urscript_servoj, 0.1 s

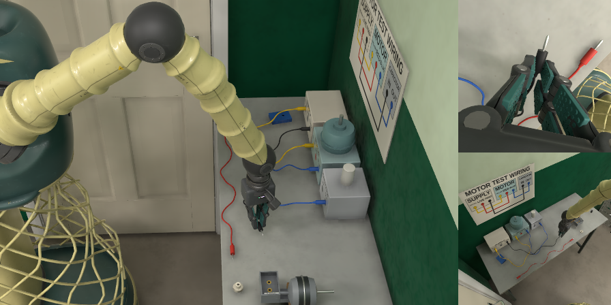R joints 133 15 2 110 -29 -25 98, 691 -305 72, 1 0 -100, -99 -16 -1, 11. Torso joints 696. Camera 457 -1335 1323, 11 72 -69, 99 -15 0
servoj([2.3295, 0.2622, 0.0357, 1.9237, -0.5005, -0.4305, 1.7032])
rq_move(230)
set_torso([0.696])

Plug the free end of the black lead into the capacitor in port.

servoj([2.3290, 0.2833, 0.1144, 1.8774, -0.5883, -0.5210, 1.5523])
rq_move(255)
